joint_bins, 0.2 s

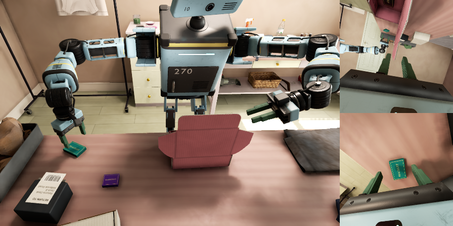R joints 125 83 -111 95 -90 79 -50, 432 -543 92, 1 0 -100, 89 -46 0, 80. L joints 134 50 -117 93 -6 49 95, 544 136 284, 2 -93 -37, 100 4 -4, 31. Torso joints 423. Base. Camera 1044 -178 687, -79 5 -61, 5 100 1

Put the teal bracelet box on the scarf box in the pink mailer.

126 130 129 120 128 127 121 186 128 128 128 128 128 128 128 71 128 128 128 128
